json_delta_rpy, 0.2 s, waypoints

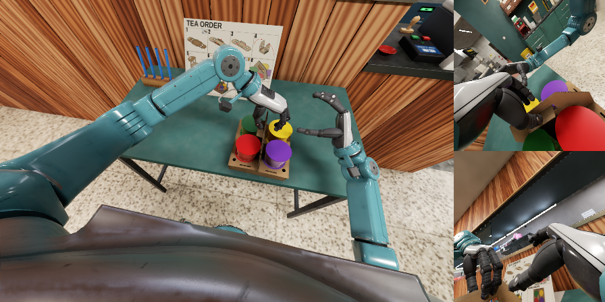R 511 -164 204, 27 96 0, 68 -18 71, 91, tips 15 -6 124, 21 100 125, 4 100 125. L 474 -59 166, 1 -17 -99, -3 98 -17, 32, tips 15 -20 124, 21 -67 125, 4 -67 125. Base. Camera 147 13 533, 50 10 -86, 20 -98 0

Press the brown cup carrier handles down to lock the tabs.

{"right": {"position": {"x": 0.2, "y": 0.2, "z": -0.1}, "thumb": {"thumb_x": -0.2, "thumb_y": 0.1, "thumb_z": 0.0}, "middle": {"middle_x": 0.1, "middle_y": 0.2, "middle_z": 0.0}}, "left": {"position": {"x": -0.2, "y": 1.0, "z": 2.0}, "rotation": {"roll": -0.1, "pitch": 0.1, "yaw": 0.0}, "grip": 0.40, "thumb": {"thumb_x": 0.6, "thumb_y": 5.5, "thumb_z": 0.7}, "index": {"index_x": 0.0, "index_y": -0.1, "index_z": 0.0}, "middle": {"middle_x": 0.1, "middle_y": -0.1, "middle_z": 0.0}}, "base": {"forward": 0.0, "left": 0.1, "turn_left": 0.0}}
